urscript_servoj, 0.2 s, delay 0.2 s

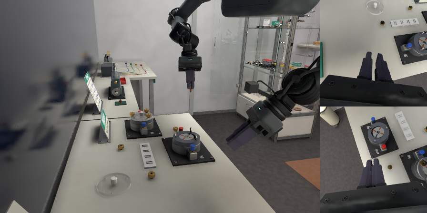R joints -8 67 -45 143 -31 -39 -135, 215 -129 1059, 24 50 -83, 90 -43 0, 4. L joints 19 80 -81 125 9 -22 -126, 331 262 1006, 55 -38 -74, -57 -82 0, 13. Torso joints 639. Base. Camera 742 680 1299, -41 -85 -33, -90 43 -1
servoj([-0.1422, 1.1744, -0.7895, 2.5028, -0.5360, -0.6806, -2.3528]) # right
rq_move(245) # right
servoj([0.3250, 1.3961, -1.4168, 2.1848, 0.1507, -0.3820, -2.1937]) # left
rq_move(221) # left
set_torso([0.639])
set_base([0.000, 0.000, 0.0000])

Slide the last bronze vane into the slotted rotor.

servoj([-0.4815, 0.8340, -0.2822, 2.5092, -0.9308, -0.7544, -2.3682]) # right
rq_move(254) # right
servoj([0.3249, 1.3960, -1.4169, 2.1837, 0.1509, -0.3813, -2.1941]) # left
set_base([0.000, 0.000, -0.0003])
